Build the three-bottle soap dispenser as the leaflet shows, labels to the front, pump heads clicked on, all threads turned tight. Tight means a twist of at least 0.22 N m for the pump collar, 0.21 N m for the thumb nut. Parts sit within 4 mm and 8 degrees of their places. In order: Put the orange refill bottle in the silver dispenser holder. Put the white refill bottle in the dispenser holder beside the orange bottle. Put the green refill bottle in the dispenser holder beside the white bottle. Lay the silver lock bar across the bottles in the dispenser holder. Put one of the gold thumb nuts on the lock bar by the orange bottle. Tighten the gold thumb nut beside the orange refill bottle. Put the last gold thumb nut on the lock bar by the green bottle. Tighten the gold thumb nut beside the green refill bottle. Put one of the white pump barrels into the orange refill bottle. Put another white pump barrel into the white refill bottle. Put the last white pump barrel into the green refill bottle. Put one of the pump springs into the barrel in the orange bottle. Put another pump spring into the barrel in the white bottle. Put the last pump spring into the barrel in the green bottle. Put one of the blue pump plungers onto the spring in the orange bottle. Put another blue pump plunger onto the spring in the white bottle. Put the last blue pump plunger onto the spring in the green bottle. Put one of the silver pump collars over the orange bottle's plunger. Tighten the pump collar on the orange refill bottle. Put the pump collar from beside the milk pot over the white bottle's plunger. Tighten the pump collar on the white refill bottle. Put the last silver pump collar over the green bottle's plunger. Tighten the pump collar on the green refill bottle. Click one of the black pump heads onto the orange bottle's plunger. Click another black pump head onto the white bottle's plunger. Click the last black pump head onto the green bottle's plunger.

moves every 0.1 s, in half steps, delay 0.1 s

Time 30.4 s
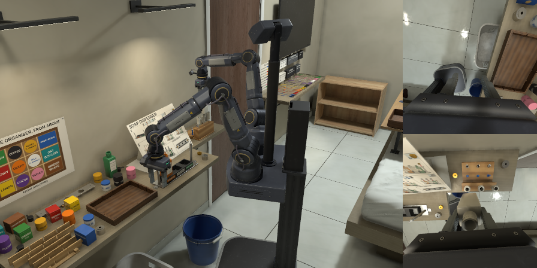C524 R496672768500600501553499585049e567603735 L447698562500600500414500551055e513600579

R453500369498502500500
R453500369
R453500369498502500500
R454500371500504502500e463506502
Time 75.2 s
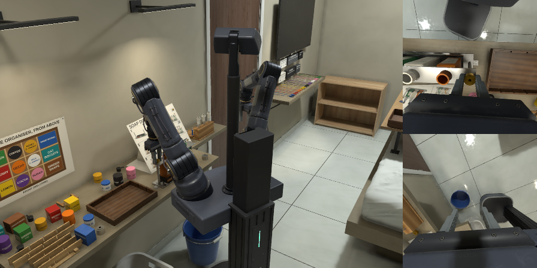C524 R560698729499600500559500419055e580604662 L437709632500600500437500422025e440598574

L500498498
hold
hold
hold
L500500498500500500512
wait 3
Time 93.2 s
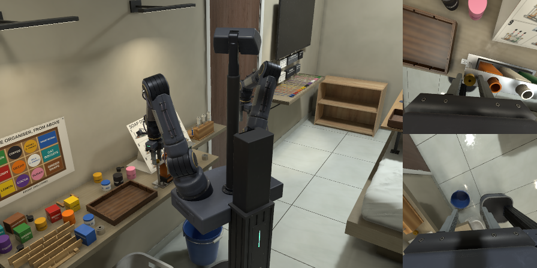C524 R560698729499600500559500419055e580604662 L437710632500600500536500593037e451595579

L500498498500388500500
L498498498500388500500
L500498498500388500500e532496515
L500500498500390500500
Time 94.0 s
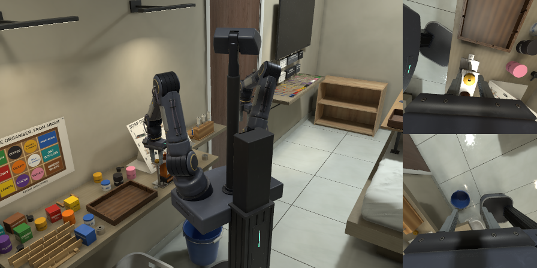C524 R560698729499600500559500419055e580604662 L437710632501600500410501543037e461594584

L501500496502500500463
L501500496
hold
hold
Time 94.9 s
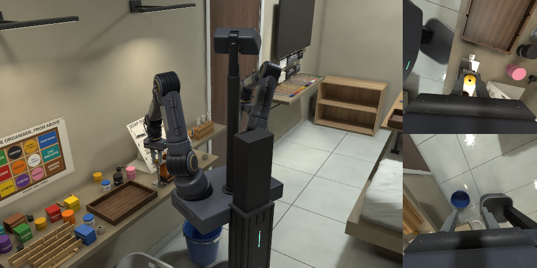C524 R560698729499600500559500419055e580604662 L437710632501600500409500541025e461594584

L498500498500602500500
L498500498500612500500
L498500498500612500500
L498500498502612500500
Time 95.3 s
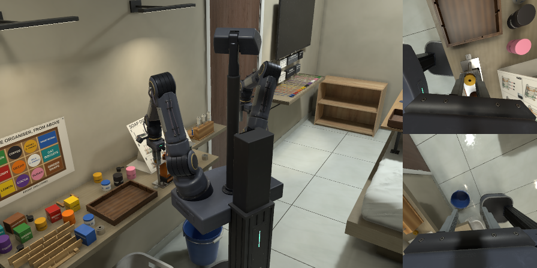C524 R560698729499600500559500419055e580604662 L437710632500600500451500587025e456595582

L498500498502612500500
L498498498502610500500
L498498498502612500500
L498500498502614500500
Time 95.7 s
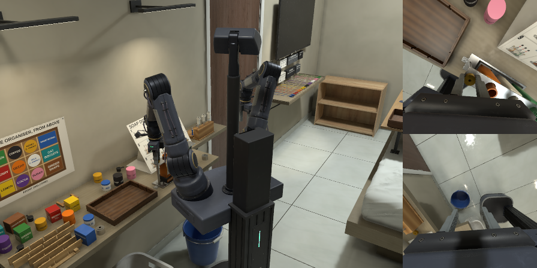C524 R560698729499600500559500419055e580604662 L437710632500600500526500596025e451595579

L498500498502612500500
L498500498500610500500
L498500498500612500500
L498500498500614498500
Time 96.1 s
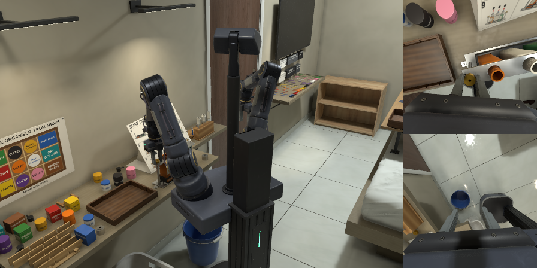C524 R560698729499600500559500419055e580604662 L437710632500600500587500549025e448596578

L498500498500612498500
L498500498500612498500
L498500498502610498500
L498500498502612498500
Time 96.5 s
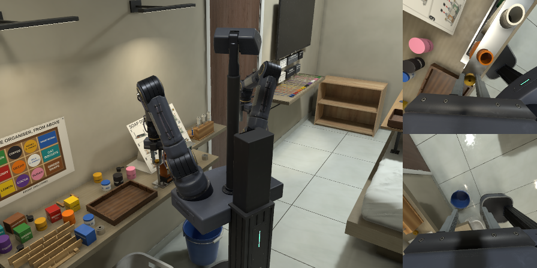C524 R560698729499600500559500419055e580604662 L437710632500600500596500473025e445597576

L498500498500612500500
L498498498500610500500
L498498498500610500500
L498500498500612500500
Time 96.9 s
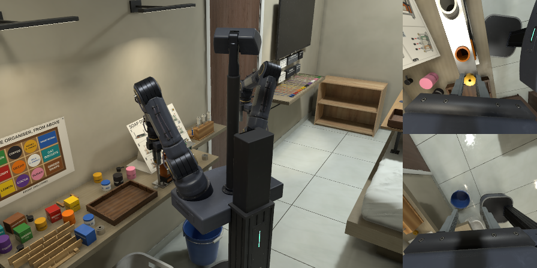C524 R560698729499600500559500419055e580604662 L437710632500600500549500413025e442598575

L498500498500612500500
L498500498500614500500
L498500498500612500500
L498500498500610500500
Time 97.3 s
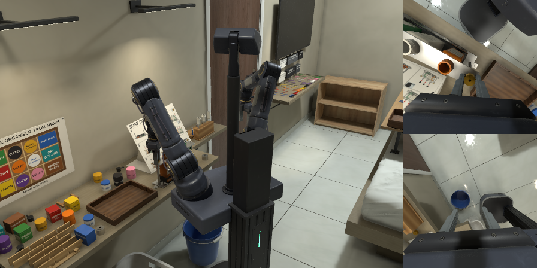C524 R560698729499600500559500419055e580604662 L437710632500600500472500404025e440599574

L498500500500610500500e494502499
L498500500500610500500
L498498500500576500500
L498498500500534500500
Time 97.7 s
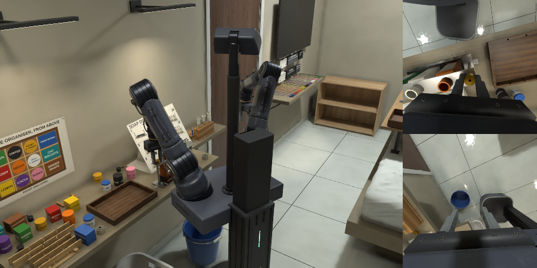C524 R560698729499600500559500419055e580604662 L437710632500600500413500451025e438600573

hold
hold
L500500498500500500500
hold
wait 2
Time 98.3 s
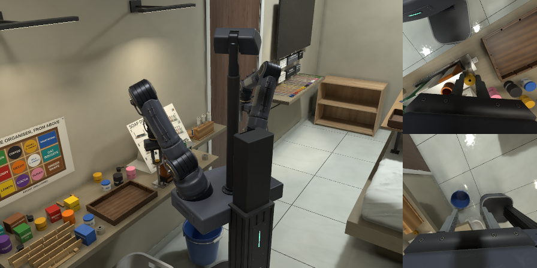C524 R559698729499600500559500419055e580604662 L437710632500600500406500466025e438600573

L500498498500500500500
hold
hold
hold
hold
L500498498500500500512
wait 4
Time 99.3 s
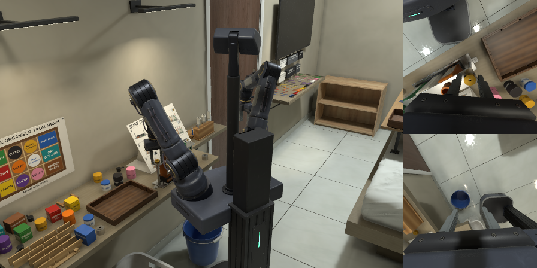C524 R560698729499600500559500419055e580604661 L437710632500600500406500466037e438600573

hold
L500500498500478500500
L498500498500438500500
L498500498500404500500
L498498498500392500500
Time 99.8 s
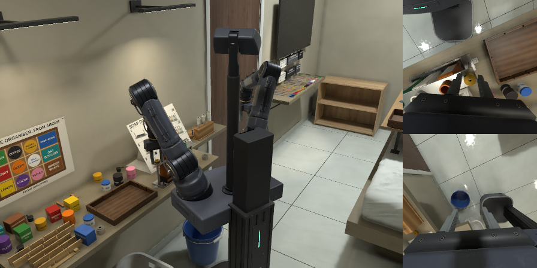C524 R560698729499600500559500419055e580604661 L437710632500600500414500448037e438599573

L500498498500390500500
L500500498500386500500
L500500498500390500500
L500500498500388500500
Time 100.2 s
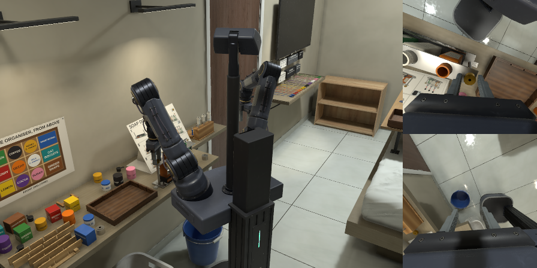C524 R560698729499600500559500419055e580604661 L437710632500600500475500403037e440599574

L500498498500390500500
L500498498500388500500
L500500498500390500500
L500500498500390500500
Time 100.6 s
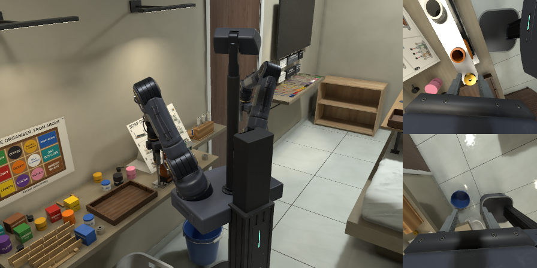C524 R560698729499600500559500419055e580604661 L437710632500600500551500414037e442598575

L500500498500388500500
L500498498500388500500
L500498498500388500500
L500498498500388500500
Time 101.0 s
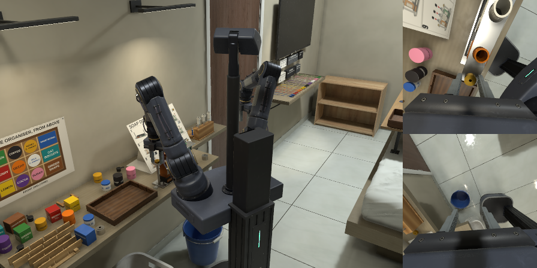C524 R560698729499600500559500419055e580604661 L437710632500600500597500475037e444597576

L498500498500388500500
L500500498500390500500e518494512
L500500498500390500500
L501498496500390500500
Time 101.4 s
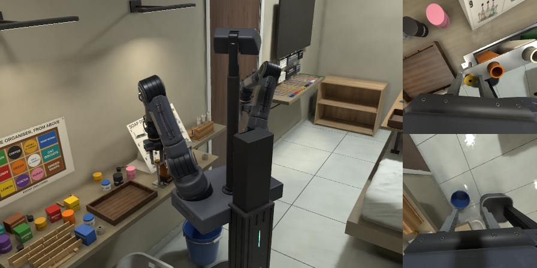C524 R560698729499600500559500419055e580604662 L437710632500600500586500551037e447596577

L499500496500388500500
L500500498500388498500
L500500498500390500500
L500498498500390500500
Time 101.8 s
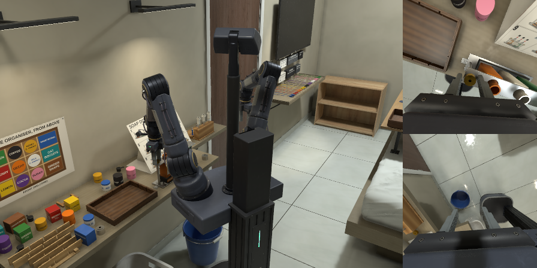C524 R560698729499600500559500419055e580604662 L437710632500600500525500597037e451595579

L500498498500408500500
L500498498500450500500
hold
hold
